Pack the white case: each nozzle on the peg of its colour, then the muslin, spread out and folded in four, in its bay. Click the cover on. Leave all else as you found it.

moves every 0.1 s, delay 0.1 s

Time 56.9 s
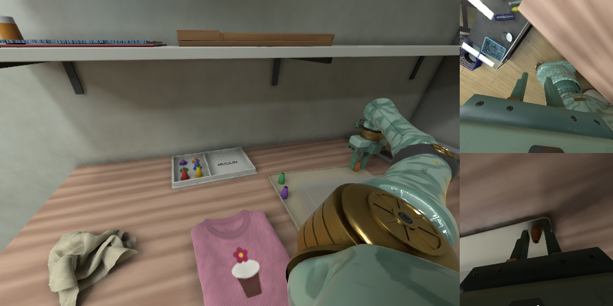C532 R621602393500600500599500516030e597552325 L418575218500600500576500564034e399545152 E440531

hold
R500500499500500500483
hold
hold
hold
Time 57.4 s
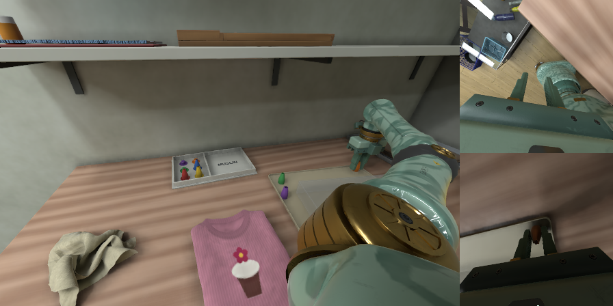C532 R621602393500600500599500516021e597552325 L418575218500600500576500564034e399545152 E440531

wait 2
R500488500500500500490
R499475500
R491464501
R480460502
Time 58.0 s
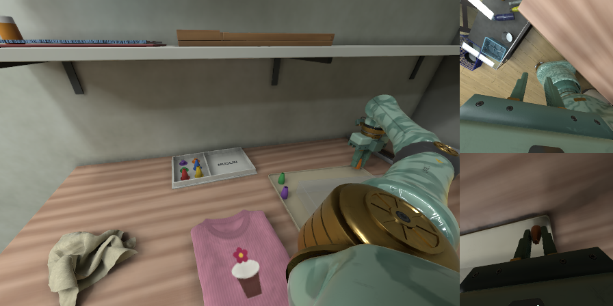C532 R621597393500600500599500516021e597550325 L418575218500600500576500564034e399545152 E440531

R464472504
R450489504
R443498504e501500498
R442500504e498499502
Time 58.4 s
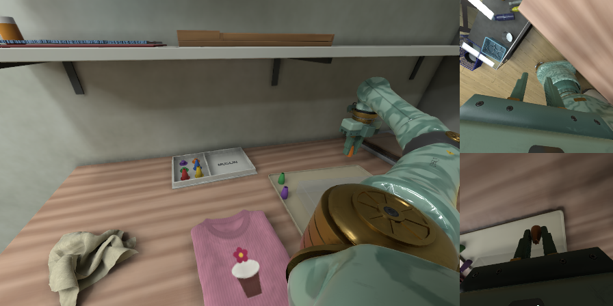C532 R607586395501600500599499516021e599544323 L418575218500600500576500564034e399545152 E440531

R441500505e494497509
R442500505e492495510
R442499505e489495514
R441499505e486496517
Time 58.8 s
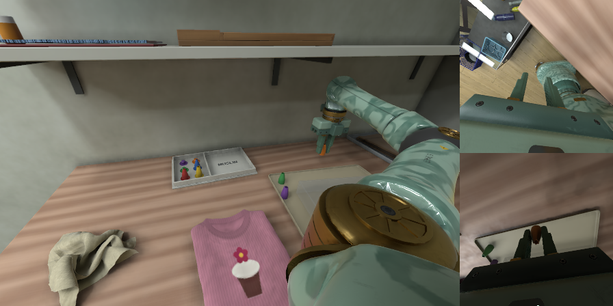C532 R583586396501600500599499516021e597543326 L418575218500600500577500564034e399545152 E440531

R443499505e483497519
R443500505e480498521
R443500505e477498523
R443499504e476499521
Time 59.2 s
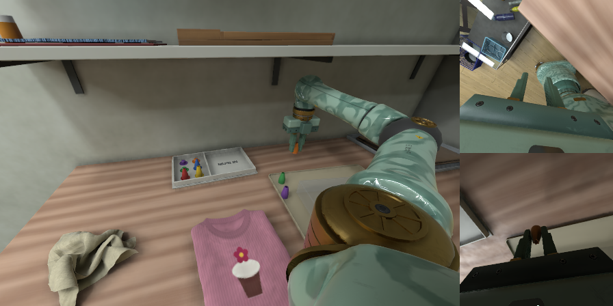C532 R558586398500600500599500516021e590541334 L418575218500600500577500564034e399544152 E440531

R443499504
R444499505
R444499505
R443499505
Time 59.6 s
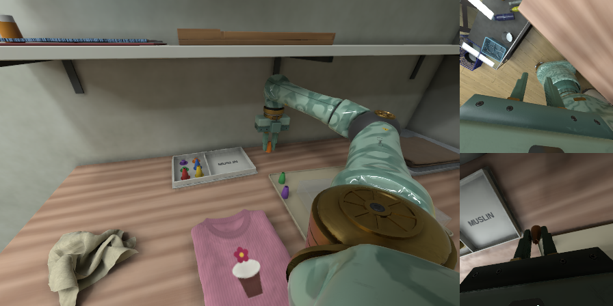C532 R533585400500600500599500516021e578541343 L419575218500600500577500564034e400544152 E440531

R443499505
R444500504
R443500504e455499515
R443499504e452498512
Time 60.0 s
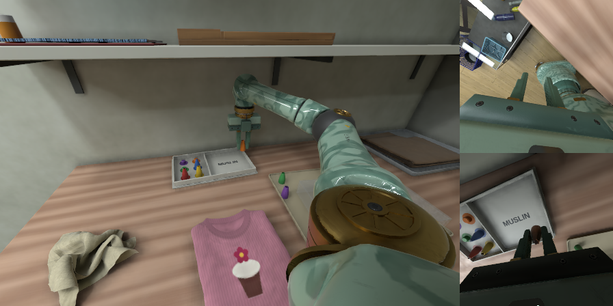C532 R509585402500600499599500516021e560543352 L418575218500600500577500564034e399544152 E440531

R443498505501500500500
R444500505
R446499505
R451499504
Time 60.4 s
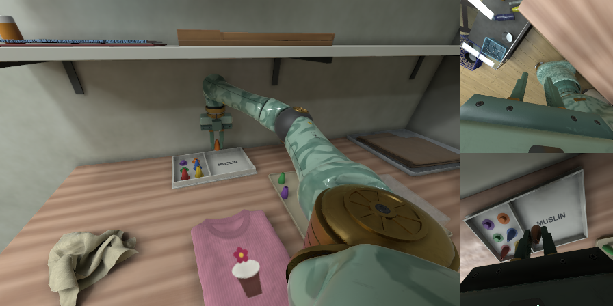C532 R484586404500600499599500516021e537543356 L418575218500600500576500564034e399545152 E440531

R460499503
R469499503
R484499502
R495499501
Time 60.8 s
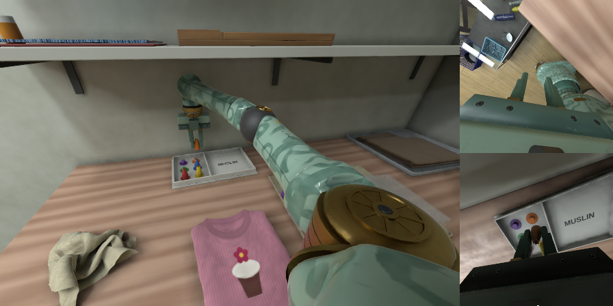C532 R466586405500600499599500516021e516542354 L418575218500600500577500564034e400545152 E440531

hold
hold
R501507500
R501515500
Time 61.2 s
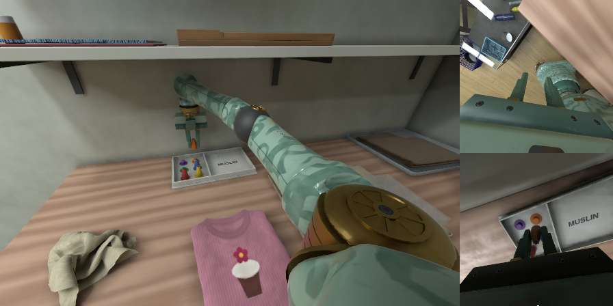C532 R464586405500600500599500516021e514542353 L418575218500600500577500564034e399545152 E440531

R501521500
R500525500
R500522500
R500517500
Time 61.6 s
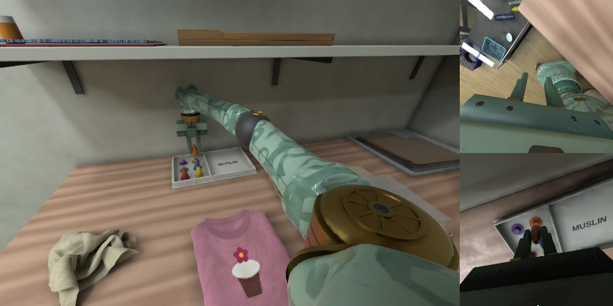C532 R464594405500600500599500516021e515546354 L418575218500600500576500564034e399545152 E440531

R501513500
R501510500
R500506500
hold
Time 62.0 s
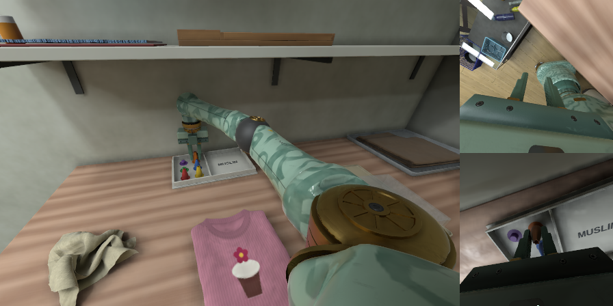C532 R464601405500600500599500516021e515549353 L418575218500600500576500564034e399545152 E440531

hold
hold
R501499499500500500510
R501499499500500500509
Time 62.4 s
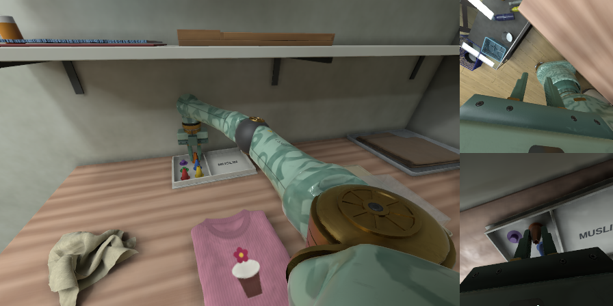C532 R464601405500600500599500516023e515549353 L418575218500600500576500564034e399545152 E440531

hold
hold
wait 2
R500489500
R501478499
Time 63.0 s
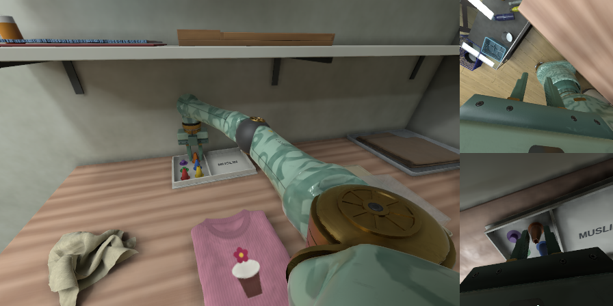C532 R464601405500600500599500516030e515549353 L418575218500600500577500564034e399545152 E440531

R507467496500496500500
R517464493500491500500
R532474488500483500500
R544490483500476500500
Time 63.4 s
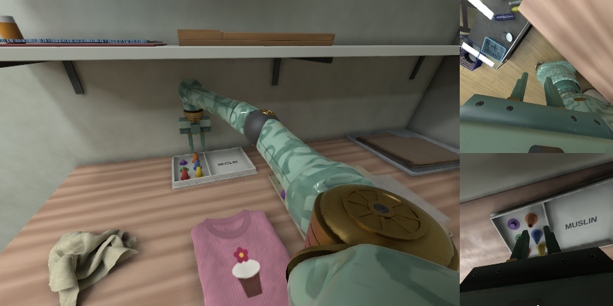C532 R469588403500600500597500525030e521545355 L418575218500600500577500564034e400545152 E440531

R550499481499472500500
R550501480499472500503
R550502479499472500500
R550502479499472500500
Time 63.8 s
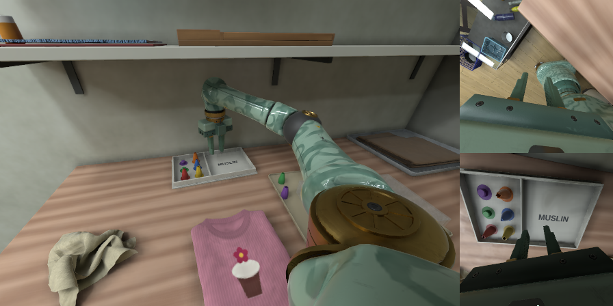C532 R489587395499600501579500561033e546545355 L418575218500600500576500564034e399545152 E440531

R551502479499472499500
R551502480499472499500
R549502480499472500500
R550503479499472500500e546491473
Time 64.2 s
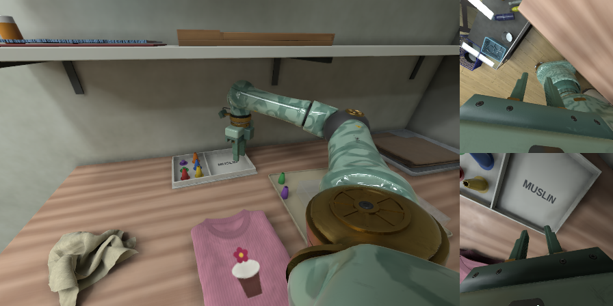C532 R510588387500600501549499587033e569542349 L418575218500600500576500564034e399545152 E440531

R551503479499472500500e543495470
R550503479499472500503e540497468
R548502480499473500500e536499467
R545502481499475500500e532502467
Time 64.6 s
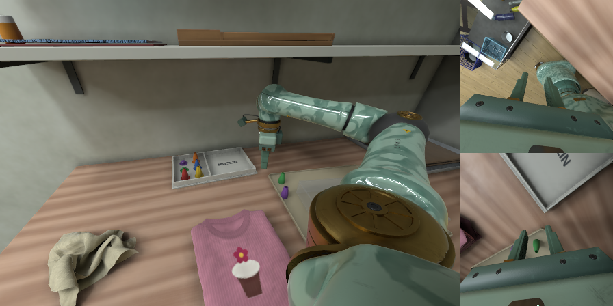C532 R531589379499600500510500600036e587540336 L418575218500600500576500564034e399545152 E440531

R536502485500480499500
R525501490500486499500
R513501495
R504500498499498500500
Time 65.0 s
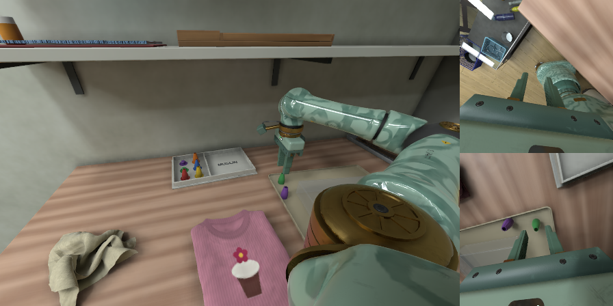C532 R545590374500600500483500599036e598541325 L418575218500600500576500564034e399545152 E440531

hold
hold
R501507501500500500496
R502515502
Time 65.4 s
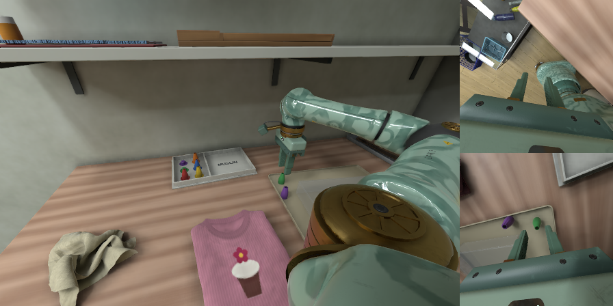C532 R545590374500600500483500598034e598541324 L418575218500600500577500564034e399545152 E440531

R502520501
R501521500e501509499
R500520500
R500516500
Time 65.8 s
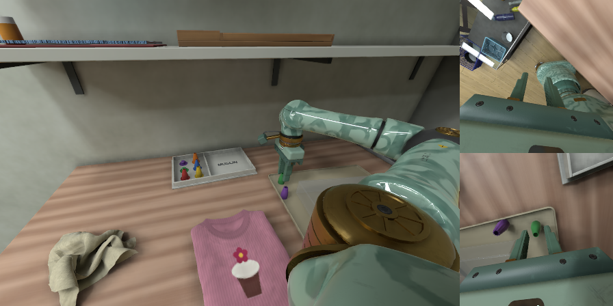C532 R546599374500600500483500598032e598543324 L418575218500600500577500564034e399545152 E440531

R501509500
hold
hold
R500499499500500500481
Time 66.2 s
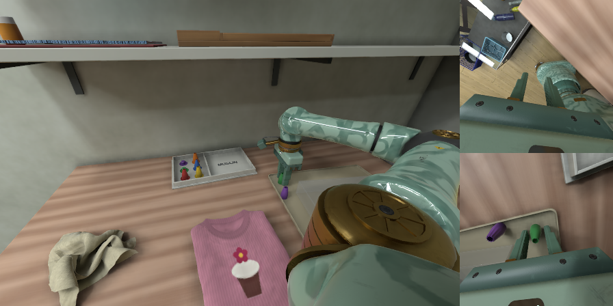C532 R546603374500600500483500598032e598545324 L418575218500600500576500564034e399545152 E440531

hold
hold
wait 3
R500489500
R499477500
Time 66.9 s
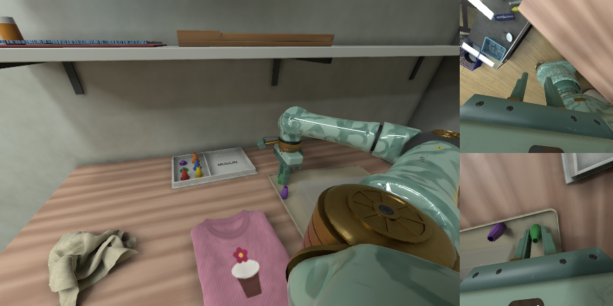C532 R546603374500600500483500598021e598544324 L418575218500600500576500564034e399545152 E440531

R493465501e496492505
R484460503e490489512
R468471506e481492523
R453487509e472498532
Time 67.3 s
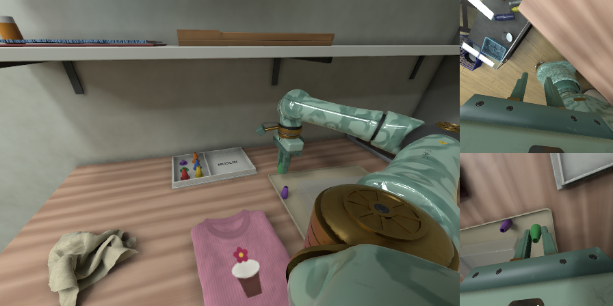C532 R543589375500600500483500598021e597540326 L418575218500600500577500564034e399545152 E440531

R446497510
R445500510
R445500510
R445499510
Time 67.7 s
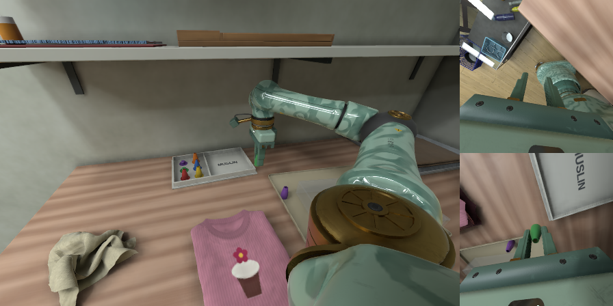C532 R521586378500600499483501598021e582540340 L418575218500600500576500564034e399545152 E440531

R446499510
R446499510
R446499510
R445499510
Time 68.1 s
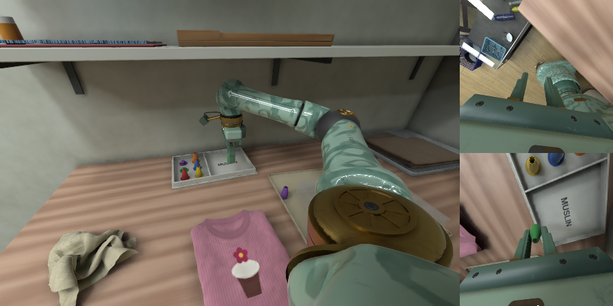C532 R498586383500600499483501598021e562544351 L418575218500600500577500564034e399545152 E440531

R446499510
R447499510e447500506
R447499510
R449498510
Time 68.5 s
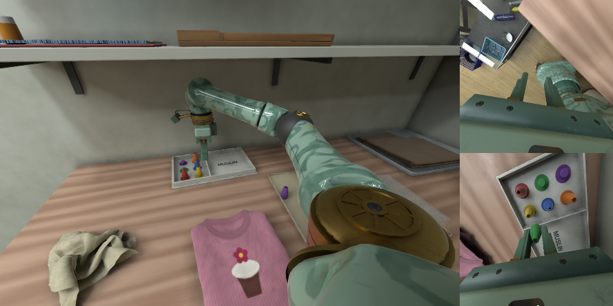C532 R474586387500600498483502598021e538546356 L418575218500600500577500564034e399545152 E440531

R459499507
R473499505
R487498504
hold
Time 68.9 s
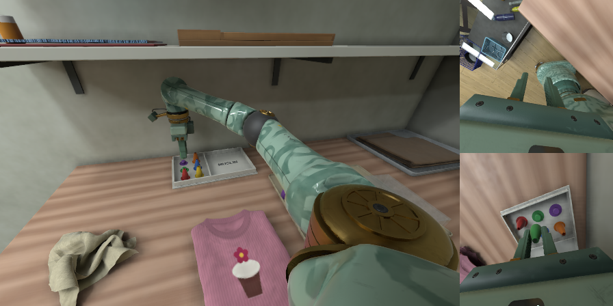C532 R457586389500600499483501598021e519545354 L418575218500600500577500564034e400545152 E440531

hold
hold
R501507500
R502515500
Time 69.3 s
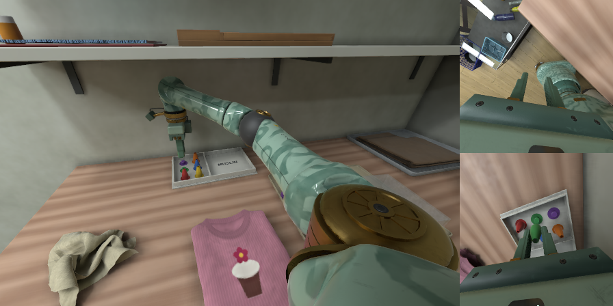C532 R456586390500600500483500598021e518545354 L418575218500600500577500564034e399545152 E440531

R503523501
R503526501
R502523500
R501518500
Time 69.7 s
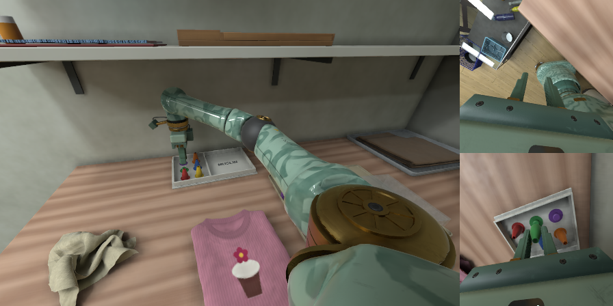C532 R456594390500600499483501598021e519549354 L418575218500600500576500564034e399545152 E440531

R500513500
R500510500
R500506500
hold
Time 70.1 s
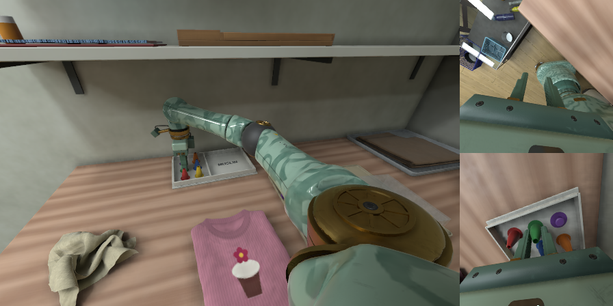C532 R456601390500600500483500598021e519552354 L418575218500600500576500564034e399545152 E440531

R501499499
hold
hold
R500499500500500500510
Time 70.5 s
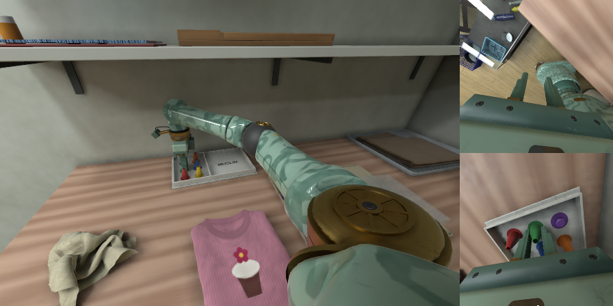C532 R457602390500600500483500598021e520552354 L418575218500600500576500564034e399545152 E440531

R500499500500500500509
hold
hold
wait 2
R501489500
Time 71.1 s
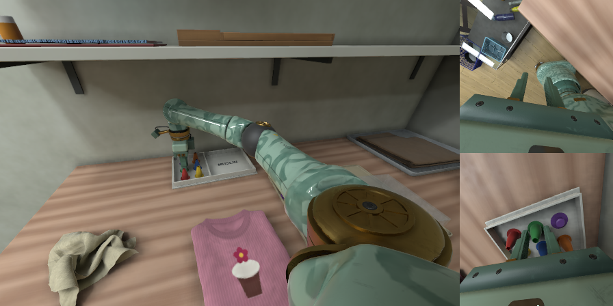C532 R456602390500600500483500598030e519552354 L418575218500600500577500564034e399545152 E440531

R502477499
R509466496
R520462492
R535474486
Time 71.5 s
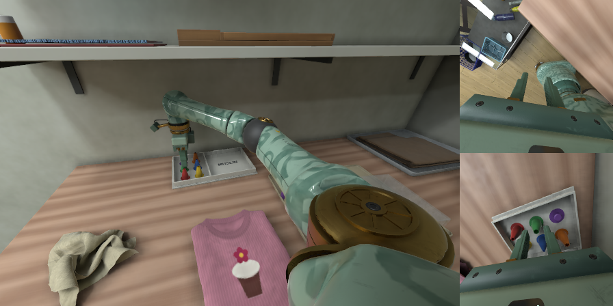C532 R458593390500600500483500598030e521549355 L418575218500600500577500564034e400545152 E440531

R546491482
R552500480
R553502479499500499503
R554502478
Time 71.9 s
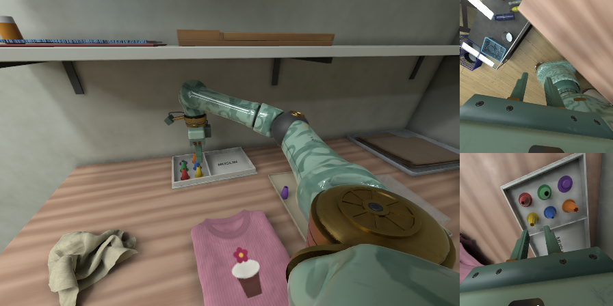C532 R475587383499600500483499598030e542546356 L418575218500600500576500564034e399545152 E440531

R553502478499500500500
R553502479
R554502479
R553502479
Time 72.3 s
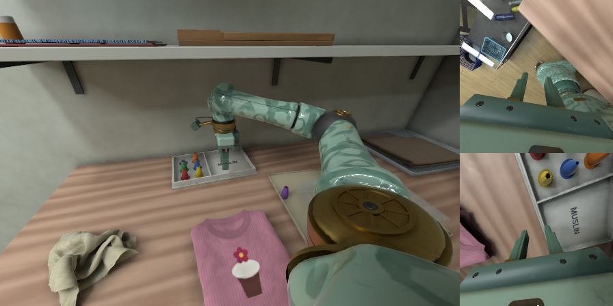C532 R498588375499600501483499598033e566543350 L418575218500600500576500564034e399545152 E440531

R553502479e548491468
R553502479e544494465
R553502478e543496460
R552502479e539497458
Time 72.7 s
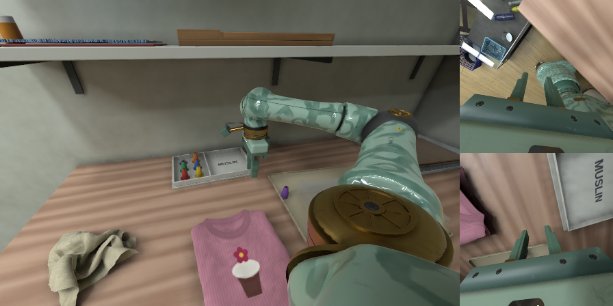C532 R520589366499600500483499598033e587539336 L418575218500600500577500564034e399545152 E440531

R549502480e535499457
R539502484e526501464
R528502489
R515501494
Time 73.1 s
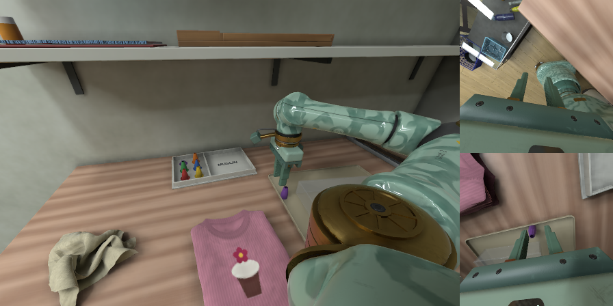C531 R539590359499600500483500598033e601539319 L418575218500600500576500564034e399545152 E440531

hold
hold
hold
R502507499
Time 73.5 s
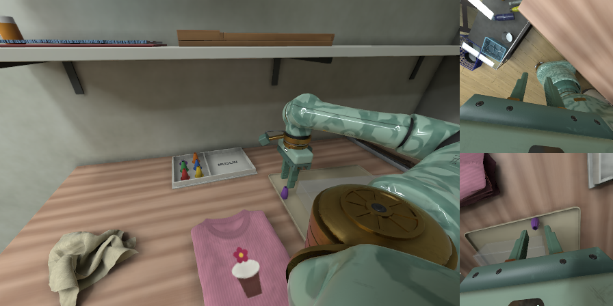C532 R543590357500600500482500598033e603539316 L418575218500600500576500564034e399545152 E440531

R504514498
R503520499
R501522499e501511499
R500520500e499511501
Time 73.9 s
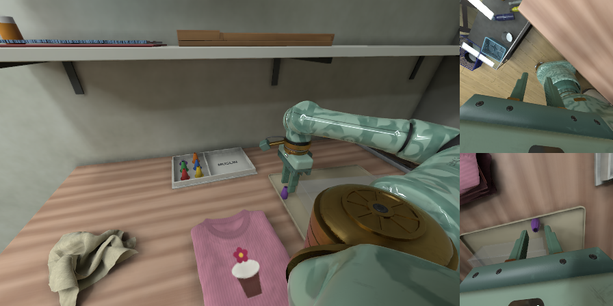C532 R544595357500600500482500598033e604541315 L418575218500600500577500564034e399545152 E440531

R501515500
R501509499
hold
hold
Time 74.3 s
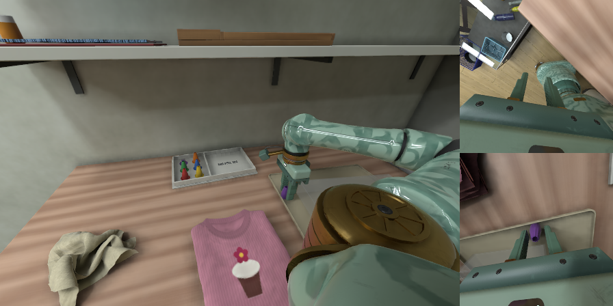C532 R545602356500600500482500598033e604544315 L418575218500600500577500564034e399545152 E440531

R500499500500500500480
hold
hold
hold
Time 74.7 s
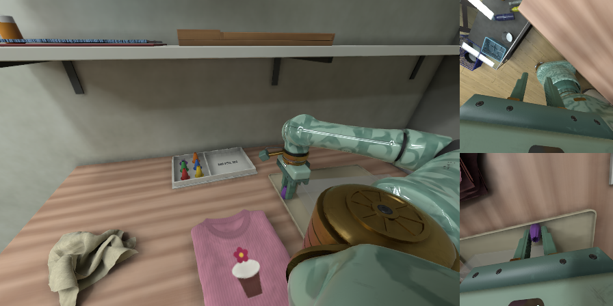C532 R545602356500600500482500598021e604544315 L418575218500600500576500564034e399545152 E440531

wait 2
R500489500
R499477501
R494465503500502500500e496487507
R486460507500505500500e491485515
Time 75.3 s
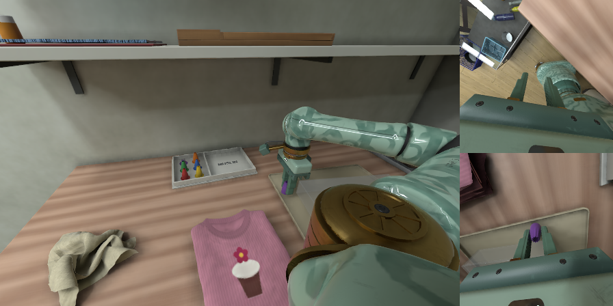C532 R544596357500600500483500599021e604541315 L418575218500600500576500564034e399545152 E440531

R471472515500509500500e480486530
R457487521500512500500e469491542
R450497525500514500500e462498546
R450499525501515500500e459503543
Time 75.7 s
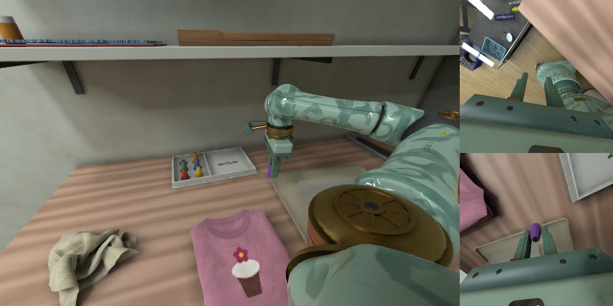C532 R530586363500600499497501600021e596536326 L418575218500600500577500564034e399545152 E440531

R451499525501515500500e457508539
R451500524501515501500e455513535
R450500525501515501500
R450499525501515500500
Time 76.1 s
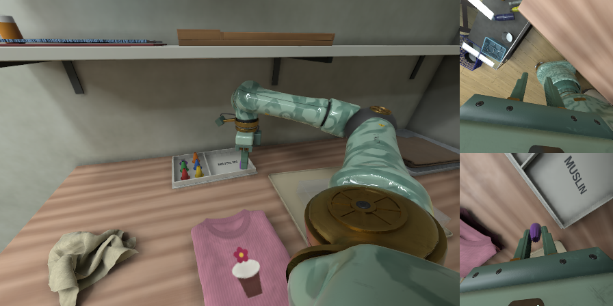C532 R509586374500600499519501598021e578539343 L418575218500600500577500564034e399545152 E440531

R451500525501515500500
R450500525501516500500
R450499525501516500500
R450499525501515500500
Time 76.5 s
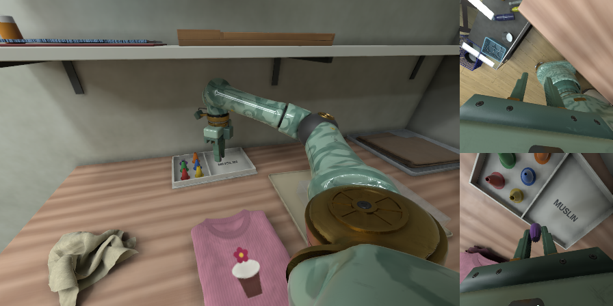C532 R488586384500600499541501591021e555546353 L418575218500600500576500564034e399545152 E440531

R450499526502515500500
R451499526502515501500
R452499525502515501500
R455499523502514500500
